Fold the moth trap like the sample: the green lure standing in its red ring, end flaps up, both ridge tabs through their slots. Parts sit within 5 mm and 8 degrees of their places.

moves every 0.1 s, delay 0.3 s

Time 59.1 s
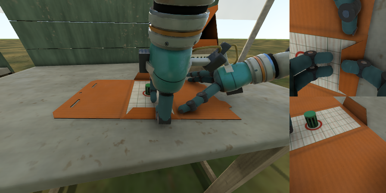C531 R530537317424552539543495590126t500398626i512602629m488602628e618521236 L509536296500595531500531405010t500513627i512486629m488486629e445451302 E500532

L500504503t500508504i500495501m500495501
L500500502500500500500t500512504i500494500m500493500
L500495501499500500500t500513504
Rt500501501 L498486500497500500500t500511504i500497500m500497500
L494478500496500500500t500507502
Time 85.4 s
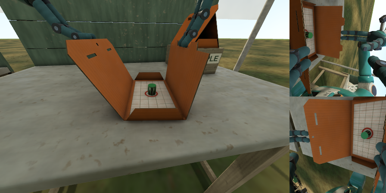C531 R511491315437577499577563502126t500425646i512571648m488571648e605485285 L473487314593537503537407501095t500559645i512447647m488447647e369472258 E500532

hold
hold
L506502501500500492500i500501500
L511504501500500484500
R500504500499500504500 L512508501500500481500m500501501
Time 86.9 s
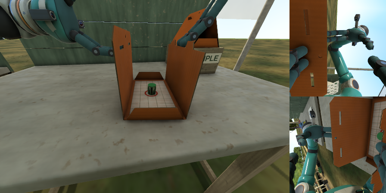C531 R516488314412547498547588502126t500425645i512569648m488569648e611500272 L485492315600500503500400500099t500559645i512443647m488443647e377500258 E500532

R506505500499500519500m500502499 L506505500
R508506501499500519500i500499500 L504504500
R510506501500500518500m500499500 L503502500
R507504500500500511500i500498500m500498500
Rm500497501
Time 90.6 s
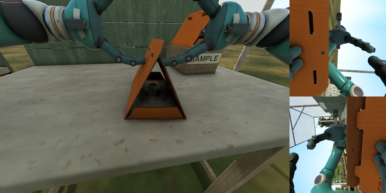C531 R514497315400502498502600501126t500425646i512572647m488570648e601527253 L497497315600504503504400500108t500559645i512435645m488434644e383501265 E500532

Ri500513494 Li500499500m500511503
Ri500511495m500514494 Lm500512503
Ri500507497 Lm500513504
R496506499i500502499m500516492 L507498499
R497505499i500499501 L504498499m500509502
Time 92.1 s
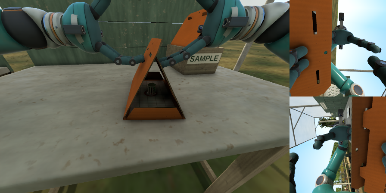C531 R512495314400501498501600500126t500425645i512577645m488581643e600527255 L495498315600501503501400500098t500559645i512444647m488444647e383504263 E500532

Ri500501499m500488505 Li500496500m500493499
Ri500501499m500491503 Li500495500
Rm500501500 Li500494500m500493500
R498501500m500504499 Li500493499
Rm500505498 L500501500i500493499m500492499
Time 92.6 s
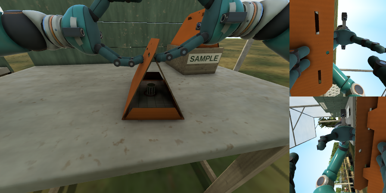C531 R510494314400502498502600500126t500425646i512573647m488572648e600526256 L495499315600501503501400500096t500559645i512446647m488445646e383505262 E500532

L499501499i500492498m500492499
R497502500m500504498 L499501500i500493499m500492499
hold
R497502500 L500501500
Rm500502499
R497502500
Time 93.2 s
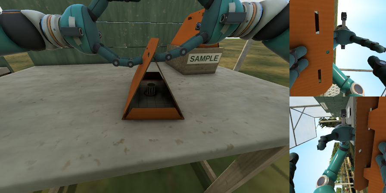C531 R510494314400501498501600500126t500425646i512574646m488573647e600527256 L494498315600500503500400500100t500559645i512441647m488442647e383505262 E500532

Li500500499
L501500500i500503500m500498499
Rm500500501 Lm500499499
hold
Li500502500m500501500
R501503500 L501498500
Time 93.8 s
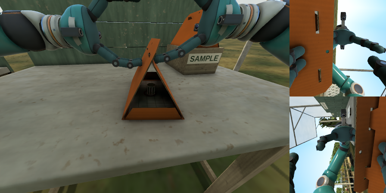C531 R509494314400501498501600500126t500425645i512574646m488575646e599527256 L494499315600500503500400500103t500559645i512439646m488438646e383505262 E500532

R504507500m500500499 L503495500m500502501
R507511500 L505492500
R509512500 L506491500m500503501
R507509500i500501500 L506493500
R504504500 L505498500m500503501
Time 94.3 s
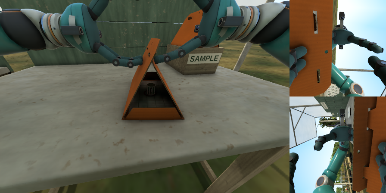C531 R510495314400500498500600500126t500425645i512574646m488572648e599527255 L495498315600500503500400500102t500559645i512442646m488439646e383505262 E500532

L504501500
L503502501
Ri500502499 L502502501
R500500500 L502503500
L502504500
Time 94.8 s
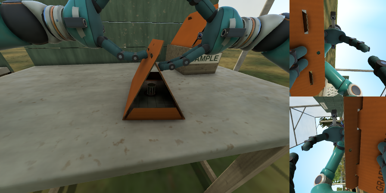C531 R513499314400500498500600500126t500425645i512573647m488574646e600528252 L498495315600500503500400500100t500559645i512442646m488442647e384503264 E500532

L501504500
Rm500499501 L501504500m500497499
R499501500 Li500497500m500495499
Ri500502499
Ri500501500 Li500495500m500493499
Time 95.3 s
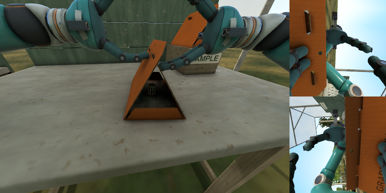C531 R513499314400500498500600500126t500425645i512574647m488575646e600528252 L498496315600500503500400500097t500559645i512444646m488446648e385504265 E500532

Ri500499500 Lm500492498
R501500500 L500501500i500494500
R504499500 L496501500i500493500m500492499e497497498
R510498500500500500500t500509500i500492500m500492500 L490499499500500501500m500494499e493494495
R517497499501501498500t500512500i500487500m500488500 L483497498500499502500i500499500m500501501e487490491
R523497497501503495500t500511500i500488500m500490499 L477497496501498505500i500502500m500503501
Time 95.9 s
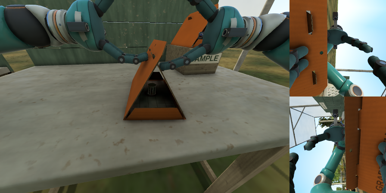C531 R514499314400500498500600500126t500425645i512574646m488574647e600528252 L498497315600500503500400500100t500559645i512442647m488441646e384504264 E500532

R527497495502504491500t500506500i500501500m500498500 L473497494502496509500i500503500m500504501
R528496493503505487500t500506502i500495501m500496501 L472496492503495513500
R528496492503506485500t500497500i500496500m500497500 L471497492503494515500
R529496492504506485500t500500499i500496499m500497499 L471498491503494515500
R529497492504506485500t500501498i500499499m500498499 L471498490502494516500
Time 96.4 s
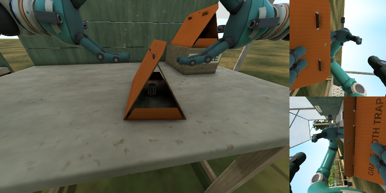C531 R525498313401511503511599502108t500438646i512563647m488563647e608524249 L486495313599511508511401498101t500559645i512441647m488441647e376495259 E500532

R527497492503506485500t500506500i500496500m500497500 L472497491502493515500
R525498492503505485500t500518501i500485501m500487501e520478487 L474497492503494514500
R521498493503504488500t500502500i500497500m500497500 L479498493502496512500
R515498496502503492500t500496499i500505499m500503499 L485499496501497508500
R508500498500502496500i500508499m500507499 L492500498501498504500
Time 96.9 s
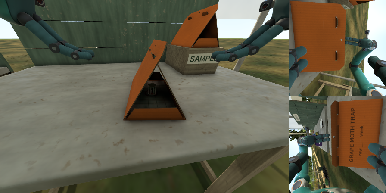C531 R541497309409538516539592505098t500442646i512556647m488557647e624511241 L471495308590538520539408497100t500559645i512442647m488442647e364469247 E500532

R503500500500501498500i500505500
L499500500500500501500
hold
hold
hold
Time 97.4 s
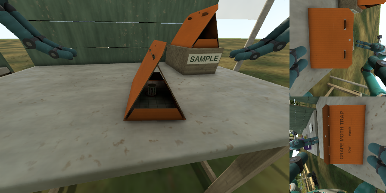C531 R547496307414547521549587506099t500441645i512558646m488558646e629505238 L465495307585547525549413496100t500559645i512442647m488442647e363456241 E500532

hold
hold
hold
hold
hold
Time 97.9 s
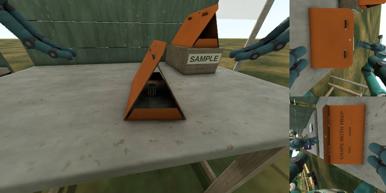C531 R547496307414547521549587506099t500441645i512558647m488558646e629505238 L465495307585547525549413497100t500559645i512442647m488442647e363456241 E500532

hold
hold
hold
